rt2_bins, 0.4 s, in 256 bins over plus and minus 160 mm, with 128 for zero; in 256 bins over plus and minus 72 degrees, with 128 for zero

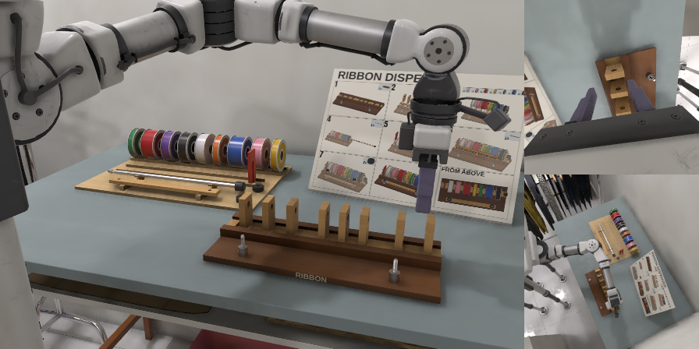R 621 -419 116, 1 1 -100, -99 -14 -1, 56. Base. Camera -62 -500 383, 83 45 -33, 47 -88 -2

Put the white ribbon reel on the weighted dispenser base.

0 157 196 134 128 128 128 15 128 128 128
